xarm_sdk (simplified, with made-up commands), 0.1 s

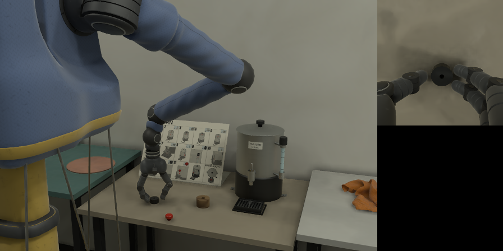R 618 24 29, 2 -1 -100, -57 82 -2, 43, tips 0 -34 176, 15 33 178, -15 32 178. Base. Camera -774 -906 779, 85 46 -26, 48 -88 -1
arm.set_servo_cartesian([617.7, 24.0, 29.2, -179.1, 0.6, -145.5])
arm.set_gripper_position(242)
arm.move_thumb(0.0, -33.6, 176.4)
arm.move_index(15.2, 32.9, 178.2)
arm.move_middle(-15.2, 31.9, 178.0)
base.move(0.0, 0.0, 0.0)

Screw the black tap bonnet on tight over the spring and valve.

arm.set_servo_cartesian([617.1, 24.6, 24.4, -179.2, 0.8, -145.5])
arm.set_gripper_position(193)
arm.move_thumb(0.0, -29.7, 176.4)
arm.move_index(15.2, 27.8, 178.2)
arm.move_middle(-15.2, 26.9, 178.0)
